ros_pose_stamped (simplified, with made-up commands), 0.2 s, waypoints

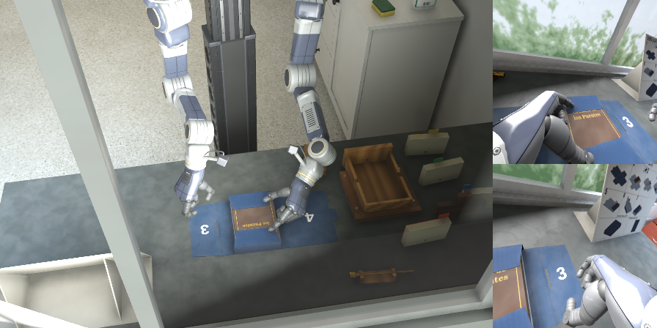R 428 -240 50, 7 26 -96, 54 -82 -18, 26, tips 16 18 108, 16 75 108, 6 44 74, -10 40 65, -21 39 60. L 508 -58 43, -12 -76 -63, -99 17 -1, 65, tips 16 10 123, 15 -97 126, 6 -43 74, -10 -40 66, -22 -39 59. Base. Camera 1387 -357 1285, -65 17 -74, 28 96 -3
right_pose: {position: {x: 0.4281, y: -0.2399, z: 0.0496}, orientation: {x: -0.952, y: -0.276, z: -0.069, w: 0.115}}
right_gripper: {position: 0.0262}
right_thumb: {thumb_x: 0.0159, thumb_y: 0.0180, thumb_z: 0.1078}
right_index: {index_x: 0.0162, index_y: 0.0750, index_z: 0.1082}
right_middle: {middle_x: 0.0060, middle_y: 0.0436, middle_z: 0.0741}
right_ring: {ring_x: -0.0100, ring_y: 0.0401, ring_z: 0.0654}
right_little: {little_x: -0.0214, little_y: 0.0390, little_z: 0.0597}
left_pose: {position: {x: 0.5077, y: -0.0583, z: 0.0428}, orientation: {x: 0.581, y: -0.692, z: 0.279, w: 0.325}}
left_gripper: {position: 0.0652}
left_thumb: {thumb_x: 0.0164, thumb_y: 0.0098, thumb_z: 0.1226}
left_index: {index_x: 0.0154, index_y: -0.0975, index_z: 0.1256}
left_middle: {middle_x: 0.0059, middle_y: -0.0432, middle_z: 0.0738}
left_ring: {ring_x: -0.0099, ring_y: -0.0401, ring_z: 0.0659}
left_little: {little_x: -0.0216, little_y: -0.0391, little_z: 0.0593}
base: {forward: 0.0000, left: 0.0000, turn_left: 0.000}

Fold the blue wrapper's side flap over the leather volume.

right_pose: {position: {x: 0.4196, y: -0.2516, z: 0.0404}, orientation: {x: -0.972, y: -0.204, z: -0.058, w: 0.100}}
right_gripper: {position: 0.0249}
right_thumb: {thumb_x: 0.0158, thumb_y: 0.0189, thumb_z: 0.1066}
right_index: {index_x: 0.0163, index_y: 0.0734, index_z: 0.1073}
right_middle: {middle_x: 0.0063, middle_y: 0.0437, middle_z: 0.0747}
right_ring: {ring_x: -0.0100, ring_y: 0.0401, ring_z: 0.0660}
right_little: {little_x: -0.0211, little_y: 0.0390, little_z: 0.0602}
left_pose: {position: {x: 0.5054, y: -0.0590, z: 0.0368}, orientation: {x: 0.584, y: -0.692, z: 0.274, w: 0.324}}
left_gripper: {position: 0.0497}
left_thumb: {thumb_x: 0.0118, thumb_y: 0.0072, thumb_z: 0.1228}
left_index: {index_x: 0.0127, index_y: -0.0928, index_z: 0.1260}
left_middle: {middle_x: 0.0059, middle_y: -0.0434, middle_z: 0.0737}
left_ring: {ring_x: -0.0100, ring_y: -0.0403, ring_z: 0.0657}
left_little: {little_x: -0.0213, little_y: -0.0392, little_z: 0.0597}
base: {forward: -0.0001, left: 0.0001, turn_left: 0.000}
